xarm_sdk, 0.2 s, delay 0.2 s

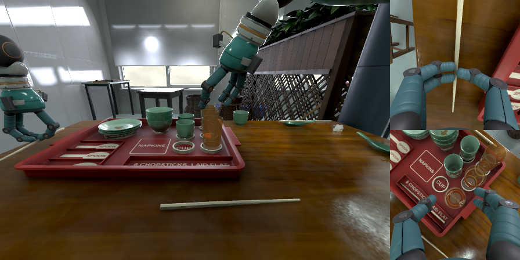R 571 -52 891, 36 35 -87, 70 -71 0, 71, tips 0 -45 146, 12 44 146, -12 44 146. L 587 458 774, 1 -1 -100, 13 -99 1, 1, tips 0 11 129, 12 -7 131, -12 -7 130. Base. Head 0 21. Camera 190 0 956, 94 0 -35, 0 -100 0
right.set_servo_cartesian([571.4, -52.4, 891.5, 179.8, -30.0, 44.9])
right.set_gripper_position(481)
right.move_thumb(0.0, -44.8, 145.6)
right.move_index(11.5, 43.7, 146.5)
right.move_middle(-11.5, 43.6, 146.2)
left.set_servo_cartesian([586.7, 457.9, 773.9, 179.6, -0.3, 7.6])
left.set_gripper_position(6)
left.move_thumb(0.0, 10.7, 129.3)
left.move_index(11.5, -7.2, 130.6)
left.move_middle(-11.5, -7.2, 130.0)
base.move(0.0, 0.0, 0.0)
head.move(-0.1, 20.6)

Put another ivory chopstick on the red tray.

right.set_servo_cartesian([571.2, -52.3, 891.5, 179.8, -30.0, 44.9])
right.set_gripper_position(488)
right.move_thumb(0.0, -45.5, 145.5)
right.move_index(11.5, 44.1, 146.5)
right.move_middle(-11.5, 44.0, 146.2)
left.set_servo_cartesian([586.7, 457.9, 812.3, 179.5, -0.4, 7.6])
left.set_gripper_position(0)
left.move_thumb(0.0, 7.8, 128.2)
left.move_index(11.5, -4.9, 129.5)
left.move_middle(-11.5, -4.9, 129.1)
base.move(0.0, 0.2, 0.0)
